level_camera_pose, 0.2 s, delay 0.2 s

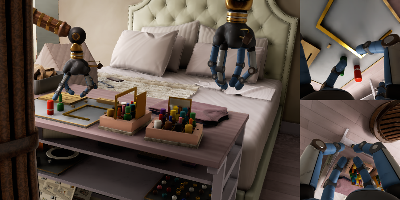R 255 227 1096, 0 100 0, -77 0 64, 38, tips 0 -32 179, 25 0 179, 0 26 179, -26 0 179. L -322 463 1702, 0 100 -1, 87 -1 -49, 38, tips 0 32 165, 146 0 158, 0 -25 163, -146 0 158. Base. Camera 553, 2 26 96, 100 -6 0
R564557524500600500423500564038t500500500i500500500m500500500r500500500 L420616676500600499587499451038t500500500i500500500m500500500r500500500 B500500500

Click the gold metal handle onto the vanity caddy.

R564557524500600500423500564026t500510498i493500497m500492497r508500497 L415628677500600500588500453027t500491498i499500501m500503500
